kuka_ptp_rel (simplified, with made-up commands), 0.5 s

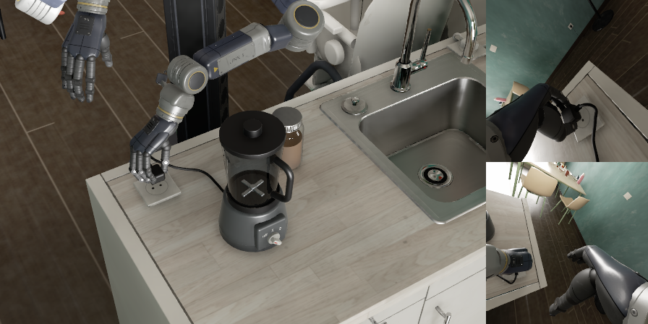R joints -4 70 -45 77 21 -103 47, 577 28 273, 0 0 -100, 100 0 0, 96, tips 15 -12 123, 21 106 124, 4 106 125, -13 107 122, -28 104 102. L joints 39 61 -85 77 54 -49 -13, 607 140 57, 18 17 -97, -68 73 0, 29, tips 16 -24 124, 21 -68 126, 4 -69 125, -12 -61 121, -28 -63 109. Torso joints 623. Camera 1639 635 1196, -69 -19 -70, -26 97 -1

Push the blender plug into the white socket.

L: PTP_REL {A1 -0.09, A2 -1.61, A3 -0.54, A4 -1.53, A5 -0.60, A6 2.01, A7 -1.30}
L: GRIP(14.6)
L: SET_thumb({thumb_x -1.1, thumb_y 0.3, thumb_z 0.1})
